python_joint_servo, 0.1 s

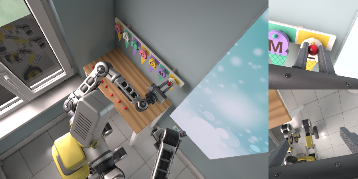R joints -11 141 46 94 144 -105 39, 330 -233 286, 0 0 -100, 0 -100 0, 110. L joints 127 10 -104 97 35 -86 99, 568 6 309, 99 13 0, 13 -99 0, 21. Torso joints 159. Base. Camera 98 -226 1178, 29 32 -90, 84 -54 8
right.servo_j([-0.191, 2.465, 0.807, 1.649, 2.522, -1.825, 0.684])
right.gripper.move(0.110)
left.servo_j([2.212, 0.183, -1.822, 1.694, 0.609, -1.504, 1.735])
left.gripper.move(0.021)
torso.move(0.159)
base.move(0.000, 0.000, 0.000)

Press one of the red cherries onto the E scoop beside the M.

left.servo_j([2.205, 0.183, -1.824, 1.677, 0.604, -1.490, 1.729])
left.gripper.move(0.000)
